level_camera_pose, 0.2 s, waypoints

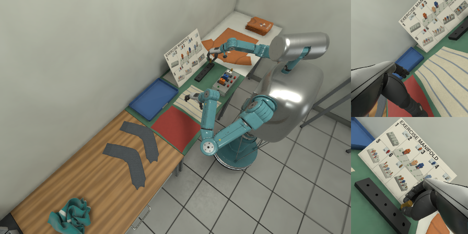R 287 938 1069, -8 100 4, -86 -9 51, 9, tips 15 34 124, 24 58 125, 6 58 125. L 117 906 606, 0 100 0, 78 0 -62, 96, tips 15 12 123, 21 -106 124, 4 -106 125. Base. Camera 1064, -1 87 49, 100 1 0
R572735517492600504414491551009t500500500i500500500m500500500 L529726402500600500578500438096t500500500i500500500m500500500 B500500500

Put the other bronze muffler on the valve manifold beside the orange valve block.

R577731493493600504418492557000t501511497i499494498m500496499 B500500499
